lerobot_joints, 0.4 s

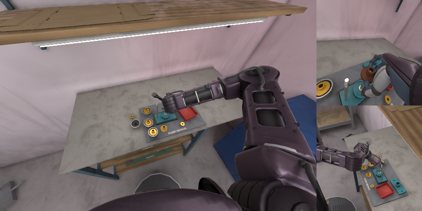R joints 93 36 -118 121 36 -82 151, 503 -104 1048, 27 27 -92, 71 -70 0, 22, tips 12 16 92, 20 62 92, 5 38 53, -8 34 48, -18 35 43. Torso joints 808. Base. Head -7 52. Camera 128 -12 1523, 62 -7 -78, -12 -99 0
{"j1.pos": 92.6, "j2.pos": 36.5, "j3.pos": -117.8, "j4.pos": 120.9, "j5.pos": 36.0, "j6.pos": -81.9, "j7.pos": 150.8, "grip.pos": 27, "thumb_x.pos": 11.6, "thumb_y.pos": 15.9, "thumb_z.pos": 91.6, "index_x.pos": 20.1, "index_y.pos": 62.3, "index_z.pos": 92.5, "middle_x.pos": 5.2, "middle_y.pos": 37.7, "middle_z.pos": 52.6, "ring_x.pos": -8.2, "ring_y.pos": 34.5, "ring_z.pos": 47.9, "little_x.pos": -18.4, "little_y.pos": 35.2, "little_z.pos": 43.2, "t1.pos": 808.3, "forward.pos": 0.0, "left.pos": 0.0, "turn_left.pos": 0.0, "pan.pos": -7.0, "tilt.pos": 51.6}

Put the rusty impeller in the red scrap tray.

{"j1.pos": 105.8, "j2.pos": 49.5, "j3.pos": -122.9, "j4.pos": 125.6, "j5.pos": 39.9, "j6.pos": -69.2, "j7.pos": 136.6, "grip.pos": 8, "thumb_x.pos": 17.1, "thumb_y.pos": 39.7, "thumb_z.pos": 80.6, "index_x.pos": 17.8, "index_y.pos": 39.5, "index_z.pos": 80.0, "middle_x.pos": 5.2, "middle_y.pos": 37.2, "middle_z.pos": 53.2, "ring_x.pos": -8.2, "ring_y.pos": 35.0, "ring_z.pos": 47.4, "little_x.pos": -18.0, "little_y.pos": 34.4, "little_z.pos": 43.8, "t1.pos": 806.7, "forward.pos": 0.0, "left.pos": 0.0, "turn_left.pos": 0.0, "pan.pos": -7.0, "tilt.pos": 51.6}
